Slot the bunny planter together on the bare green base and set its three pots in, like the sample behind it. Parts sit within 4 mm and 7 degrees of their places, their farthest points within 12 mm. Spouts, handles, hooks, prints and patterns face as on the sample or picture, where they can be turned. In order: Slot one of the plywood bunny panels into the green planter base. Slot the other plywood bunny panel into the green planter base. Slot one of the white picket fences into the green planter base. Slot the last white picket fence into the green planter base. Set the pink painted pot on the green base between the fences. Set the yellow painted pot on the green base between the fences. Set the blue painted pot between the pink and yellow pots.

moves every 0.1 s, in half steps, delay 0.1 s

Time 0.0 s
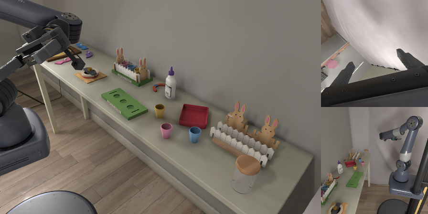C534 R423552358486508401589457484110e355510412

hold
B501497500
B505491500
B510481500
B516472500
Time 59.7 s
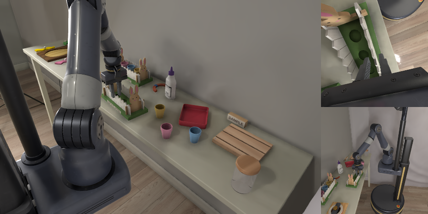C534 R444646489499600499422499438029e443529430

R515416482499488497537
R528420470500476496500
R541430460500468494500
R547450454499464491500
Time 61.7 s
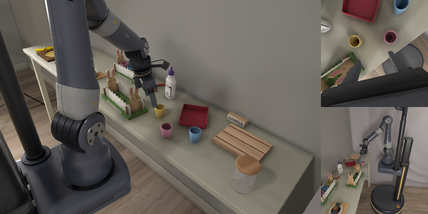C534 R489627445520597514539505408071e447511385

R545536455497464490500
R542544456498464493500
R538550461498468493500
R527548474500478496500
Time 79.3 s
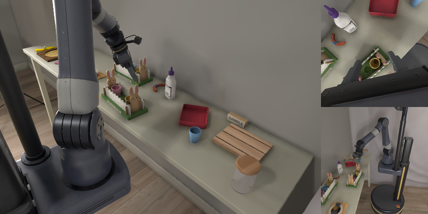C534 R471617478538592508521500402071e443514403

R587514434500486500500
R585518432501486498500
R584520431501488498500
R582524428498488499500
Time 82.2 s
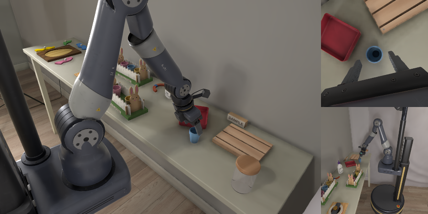C534 R530647429533592520551500414071e474518395

R512532507
R509524504
R504512501
R500502500
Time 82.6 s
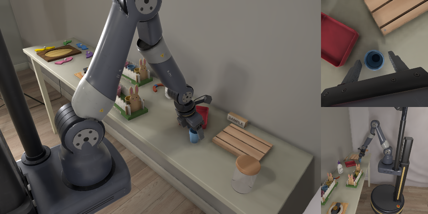C534 R533653430533592520551500414071e481523399

hold
R501498498500500500474
hold
hold
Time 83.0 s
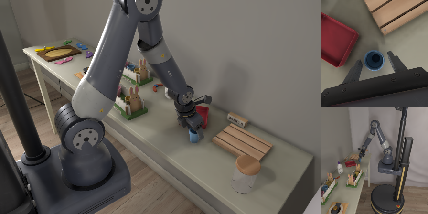C534 R533654430533592520551500414063e481523399

hold
hold
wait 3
R498482499
R498462499
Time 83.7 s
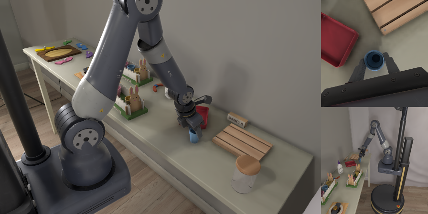C534 R533654430533592520551500414047e481523399

R498440499
R495426502500498500500
R477422515500494500500
R458428531500490500500
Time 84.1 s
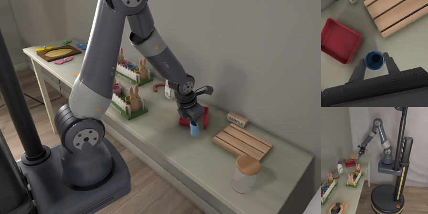C534 R532642431533592520551500414047e472517393

R443434545500484500500
R433438554500482500500
R427446558500480500500
R424450561500478500500
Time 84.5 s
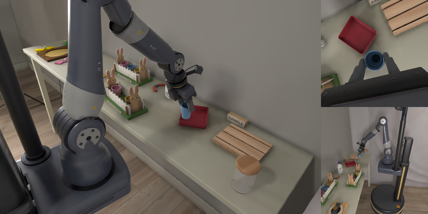C534 R521627440531592523560500420047e457512388

R424454561502480501500
R421458562502478501500
R420462564501478503500
R420466566499478502500
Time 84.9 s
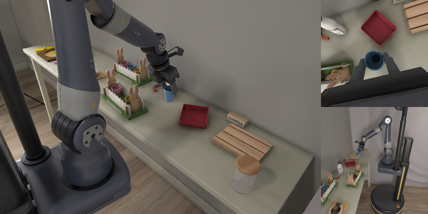C534 R504617453527592528572500431047e448510383

R420470566500478500500
R417474567502476501500
R415482567501476503500
R416488569501476503500
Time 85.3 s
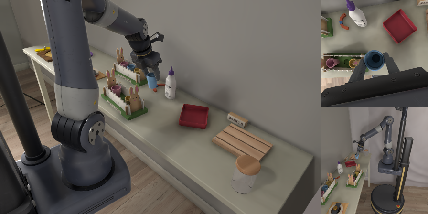C534 R486610468522592532583500444047e445510383

R416496569502476501500
R416508569500476500500
R418524565500478500500
R424540561501480503500
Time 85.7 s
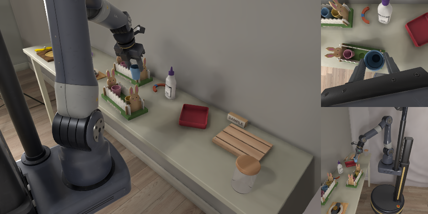C534 R468609483516592535591500459047e444511390

R438558552501482503500
R453574540502486501500
R469584525502490501500
R482584513
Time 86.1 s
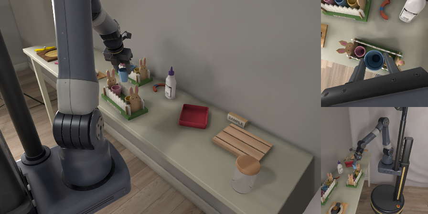C534 R454621494511592537596500471047e443515405

R494582504
R498576499500498500500
R501558498
R501538498
